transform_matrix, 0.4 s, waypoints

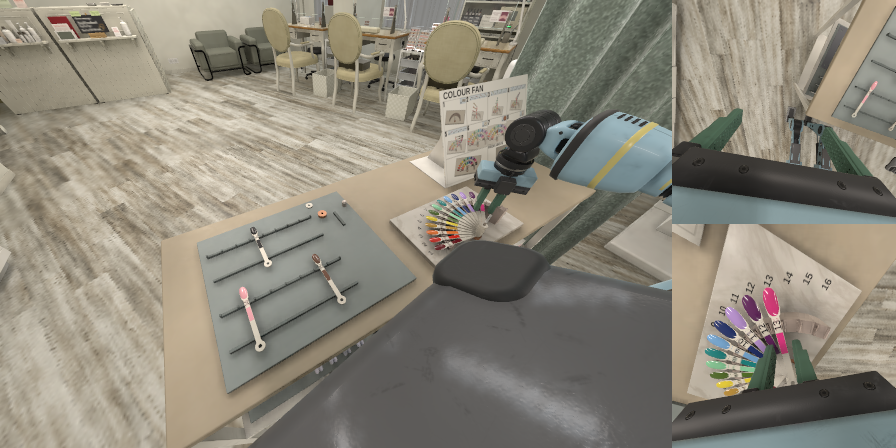R 310 -640 73, -2 -1 -100, -85 -53 2, 24. L 423 287 301, 0 0 -100, 0 -100 0, 110. Base. Head -37 47. Camera 198 -48 485, 54 -41 -73, -61 -79 0
right matrix: 0.526 -0.850 -0.016 0.310 -0.850 -0.526 -0.010 -0.640 0.001 0.019 -1.000 0.073; gripper: 0.024
left matrix: 1.000 0.001 0.001 0.423 0.001 -1.000 0.000 0.287 0.001 0.000 -1.000 0.301; gripper: 0.110
base: 0.000 0.000 0.000
head: -0.652 0.820

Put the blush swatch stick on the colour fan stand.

right matrix: 0.537 -0.843 -0.021 0.312 -0.844 -0.537 -0.006 -0.630 -0.006 0.021 -1.000 0.110
